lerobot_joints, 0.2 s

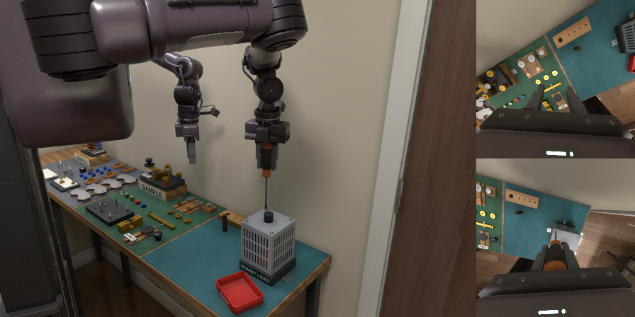R joints 95 -7 -110 71 -71 11 121, 474 86 294, 0 0 -100, 74 -67 0, 29. L joints 95 84 -120 125 -68 -14 -57, 316 341 247, 0 0 -100, -9 -100 0, 44. Torso joints 942. Base. Camera 116 -721 647, 30 88 -36, 94 -33 -1
{"right_j1.pos": 95.1, "right_j2.pos": -6.6, "right_j3.pos": -110.4, "right_j4.pos": 71.2, "right_j5.pos": -71.4, "right_j6.pos": 11.2, "right_j7.pos": 120.7, "right_grip.pos": 26, "left_j1.pos": 94.9, "left_j2.pos": 84.1, "left_j3.pos": -120.4, "left_j4.pos": 125.3, "left_j5.pos": -68.4, "left_j6.pos": -14.4, "left_j7.pos": -56.7, "left_grip.pos": 40, "t1.pos": 941.8, "forward.pos": 0.0, "left.pos": 0.0, "turn_left.pos": 0.0}

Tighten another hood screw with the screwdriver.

{"right_j1.pos": 94.1, "right_j2.pos": -6.4, "right_j3.pos": -109.2, "right_j4.pos": 70.5, "right_j5.pos": -72.6, "right_j6.pos": 10.1, "right_j7.pos": 146.6, "right_grip.pos": 0, "left_j1.pos": 95.0, "left_j2.pos": 84.1, "left_j3.pos": -120.3, "left_j4.pos": 125.3, "left_j5.pos": -68.5, "left_j6.pos": -14.3, "left_j7.pos": -56.6, "left_grip.pos": 40, "t1.pos": 941.0, "forward.pos": 0.0, "left.pos": 0.0, "turn_left.pos": 0.0}
